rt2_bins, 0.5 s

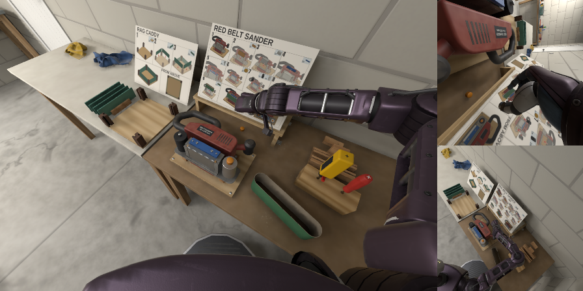R 572 -86 205, 57 -23 -78, 31 95 -6, 19, tips 13 17 104, 13 62 105, 5 37 62, -8 34 55, -18 33 50. Base. Head 2 56. Camera 123 0 633, 57 2 -82, 3 -100 0

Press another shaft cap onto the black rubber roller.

0 132 129 104 130 132 144 194 128 128 128 128 128 128 128 128 128 128 128 128 128 128 128 128 128 128 128 128
